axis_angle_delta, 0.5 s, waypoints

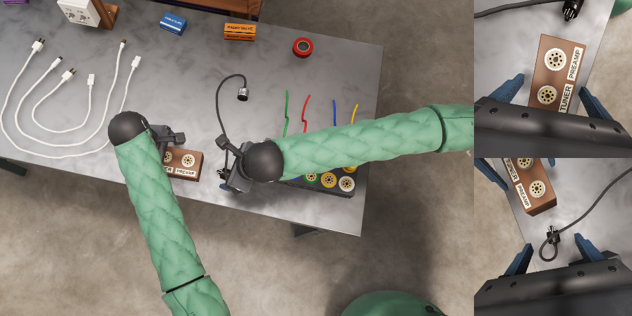R 905 256 80, 31 22 -93, 59 -81 0, 82. L 1024 376 45, -18 -19 -96, -74 68 0, 109. Camera 716 365 967, 23 -15 -96, -54 -84 1

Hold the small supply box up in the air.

right position: 0.0 0.0 0.0
left position: -0.1 0.1 -2.6; rotation: -0.12 0.11 0.99 7.1; gripper: 7.7
